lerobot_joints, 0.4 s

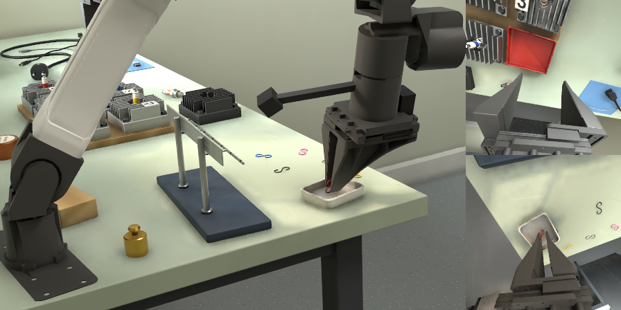R joints -18 36 81 66 78 -8, 416 -386 22, 1 21 -98, 18 96 21, 11. L joints 1 26 74 81 91 -1, 398 296 113, -3 1 -100, 4 100 1, 75. Camera -146 -1094 383, 48 81 -33, 84 -53 -7
{"right_j1.pos": -18.1, "right_j2.pos": 36.1, "right_j3.pos": 80.8, "right_j4.pos": 66.1, "right_j5.pos": 78.3, "right_j6.pos": -7.7, "right_grip.pos": 14, "left_j1.pos": 1.1, "left_j2.pos": 26.4, "left_j3.pos": 74.1, "left_j4.pos": 81.2, "left_j5.pos": 90.7, "left_j6.pos": -1.1, "left_grip.pos": 100}

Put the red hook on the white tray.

{"right_j1.pos": -18.1, "right_j2.pos": 35.8, "right_j3.pos": 77.8, "right_j4.pos": 69.9, "right_j5.pos": 78.3, "right_j6.pos": -7.7, "right_grip.pos": 44, "left_j1.pos": 1.1, "left_j2.pos": 26.4, "left_j3.pos": 74.1, "left_j4.pos": 81.2, "left_j5.pos": 90.7, "left_j6.pos": -1.1, "left_grip.pos": 100}
